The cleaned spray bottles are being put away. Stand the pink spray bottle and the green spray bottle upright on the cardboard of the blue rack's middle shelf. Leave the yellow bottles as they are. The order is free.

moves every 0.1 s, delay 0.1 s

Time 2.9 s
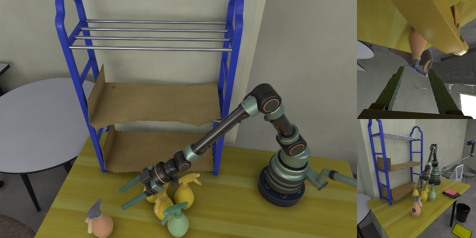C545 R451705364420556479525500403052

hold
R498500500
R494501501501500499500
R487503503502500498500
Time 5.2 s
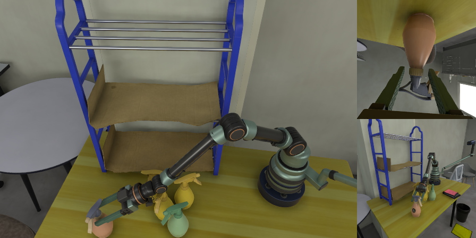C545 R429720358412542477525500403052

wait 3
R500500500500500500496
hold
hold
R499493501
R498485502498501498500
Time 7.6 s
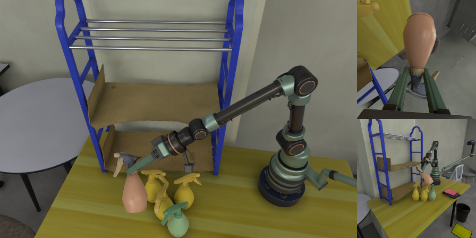C545 R464673370419555481470432433029

R541481507485510494500
R542482508485510494500
R543482508485511494500
R543483509484511494500
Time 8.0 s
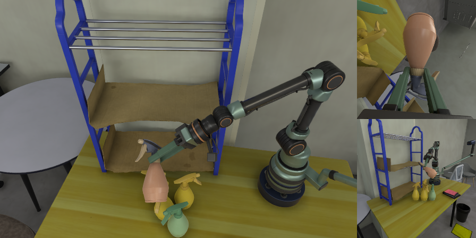C545 R481665374420557480456422455029

R542483509485511494500
R542484509485511494500
R543484509485511494500
R543484510486511493500
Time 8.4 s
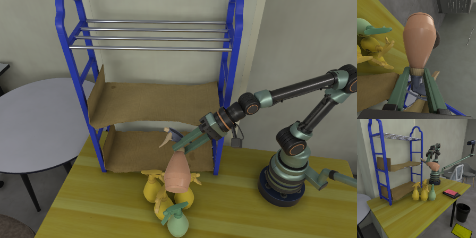C545 R499658377421559480444419481029

R543484511486511493500
R542485511486512494500
R542486512486512494500
R542486512486512493500
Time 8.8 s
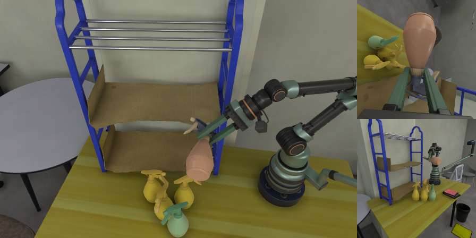C545 R517651382423561481437423507029

R542485513486513493500
R541485514487513494500
R540486514487513494500
R539487514488513494500
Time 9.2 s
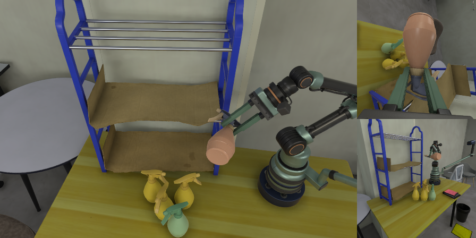C545 R534645387425564482434433534029

R537488515488514495500
R536488516488515495500
R533489516489515495500
R531489516490515496500
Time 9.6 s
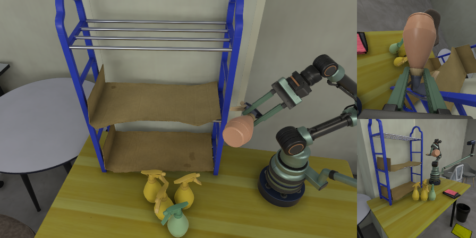C545 R550641393427567486439445558029

R527490516491516497500
R523491515492515497500
R516494511494512498500
R510496507497508499500
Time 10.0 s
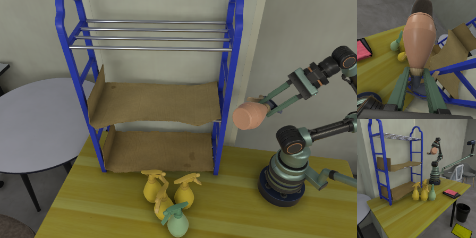C545 R561637399427569494452456576029

R505498504
hold
R500500500500500500500
hold
R500500500
R503499502499503499500
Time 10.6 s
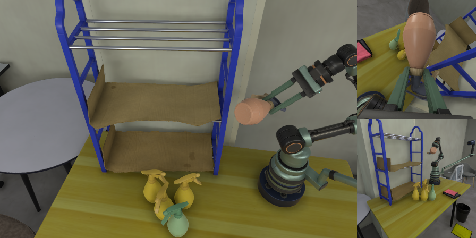C545 R563636401428569496456458579029

R507498505498506499500
R512496509496511499500
R516494512495515499500
R516494514495518499500
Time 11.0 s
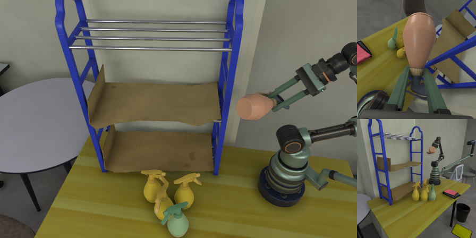C545 R566635404428570501464462585029

R514495514495519500500
R511496514495519500500
R509496514495519501500
R508496514496519501500
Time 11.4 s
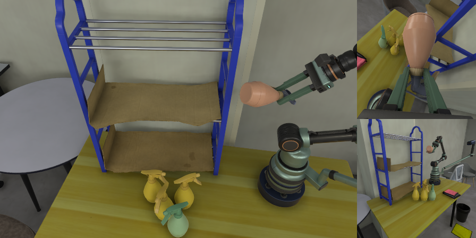C545 R572633409431571515489469594029

R506496514496519502500
R504496515496519502500
R501496516495519503500
R495495519495519504500
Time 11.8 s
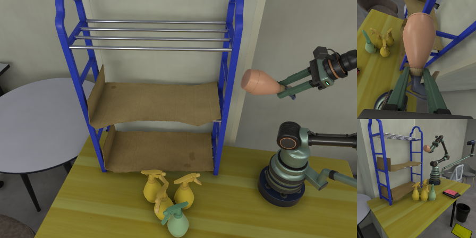C545 R574631416435570530516475595029

R488494522496517505500
R477494524499511505500
R468493525502504504500
R465493524507497501500
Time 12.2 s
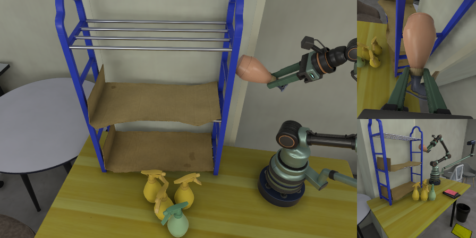C545 R567629425438568539537481591029

R467494521511492499500
R471494518514489498500
R475494515516488497500
R480494512517487497500
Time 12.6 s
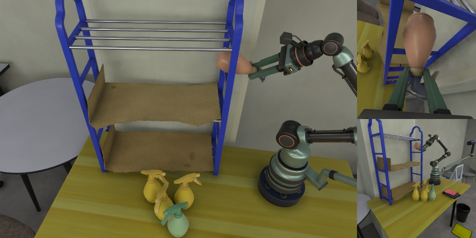C545 R554626434434563542526466590029

R483495509516488496500
R485495507516488496500
R485495506516488496500
R486495505516489497500
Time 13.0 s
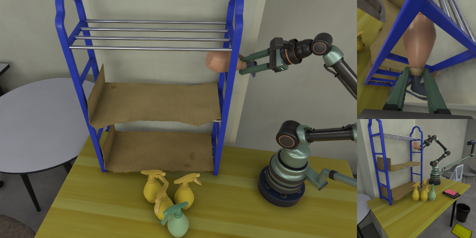C545 R547624437430556544507444583029

R487496504516489497500
R488496502516489496500
R489496502516489496500
R489496501516489496500
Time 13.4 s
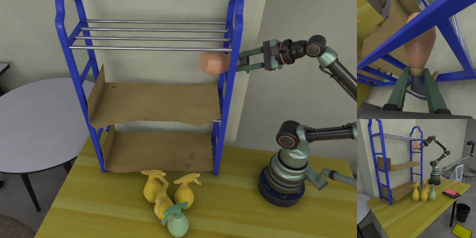C545 R541623439426550544491427568029

R489497501517490496500
R490497501517490496500
R490498501517490496500
R490498501517491496500
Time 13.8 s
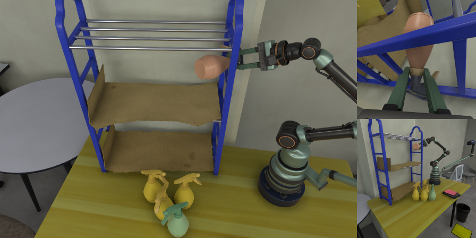C545 R537622440422544544478414546029

R490499502517491496500
R490500502517492496500
R490500503517492496500
R490501504518492495500
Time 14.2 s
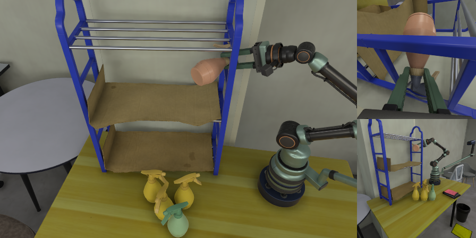C545 R533621440419538544468407520029

R490501505518493495500
R490502506518494495500
R490503507518494494500
R490503508518495494500
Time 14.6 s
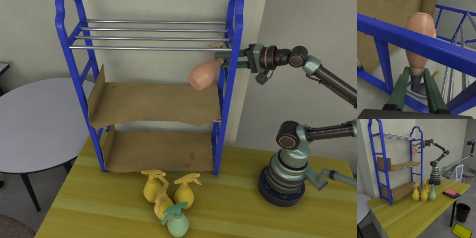C545 R528622443417532545460409492029

R489504510518495493500
R489504511518495493500
R489505511518496492500
R489506512517496491500
